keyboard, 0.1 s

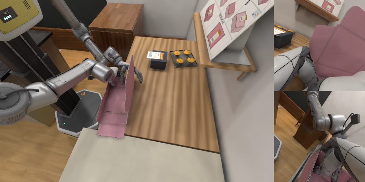R -165 628 536, 8 100 4, 10 -5 99, 39, tips 14 22 134, 25 78 136, 6 77 135, -11 79 131. L -55 600 502, 10 49 -87, -99 2 -10, 104, tips 9 7 133, 25 -115 134, 6 -113 135, -12 -114 131. Base. Camera 1478, -2 81 58, 100 3 0

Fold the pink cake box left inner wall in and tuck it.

R> x1
